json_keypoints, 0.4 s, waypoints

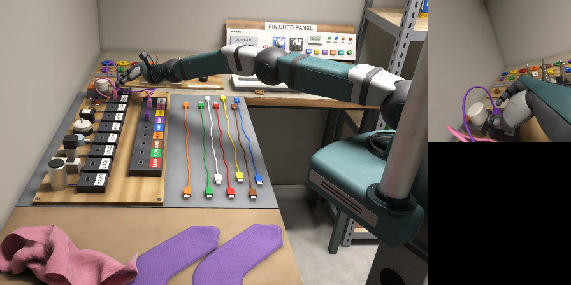R 893 343 70, 43 76 -49, 88 -48 3, 14, tips 16 26 124, 15 67 126, 7 43 69. Base. Camera -404 806 608, 72 -48 -49, -53 -85 6
{"arm": {"points": [841.2, 251.6, 128.6, 878.1, 350.9, 69.8, 907.8, 334.6, 70.7], "thumb": [15.8, 26.3, 124.4], "index": [15.2, 66.9, 125.6], "middle": [6.6, 43.4, 68.6]}, "base": [0.0, 0.0, 0.000]}

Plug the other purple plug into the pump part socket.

{"arm": {"points": [841.0, 252.0, 136.6, 878.6, 351.0, 77.7, 907.4, 335.1, 78.6], "thumb": [15.6, 26.6, 124.4], "index": [15.0, 67.1, 125.6], "middle": [6.7, 43.0, 72.4]}}
